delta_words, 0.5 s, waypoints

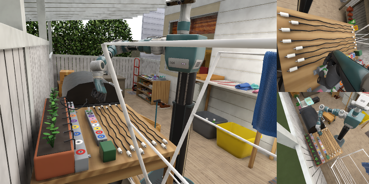R -254 337 1034, -48 88 -2, 79 42 -44, 10, tips 18 29 106, 17 65 108, 7 43 74, -10 40 67, -21 39 59. Base. Camera 421, 2 25 97, 100 -6 0

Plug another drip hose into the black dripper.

R left 10 down 25 away 28 tipaway 21 ccw 22 tipright 14 close 1t500500500i500499500m500500500r500500500l500500500 B500500500
